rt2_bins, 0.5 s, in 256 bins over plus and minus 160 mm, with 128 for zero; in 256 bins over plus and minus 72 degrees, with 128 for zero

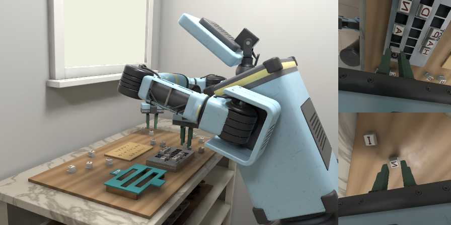R 638 -221 59, -1 -1 -100, -74 -67 1, 27. L 346 -24 83, 0 0 -100, 100 8 0, 17. Base. Camera -176 1075 471, 47 -85 -21, -87 -49 5

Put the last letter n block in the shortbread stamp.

0 127 129 113 128 128 129 192 127 127 114 128 128 127 227 128 128 128
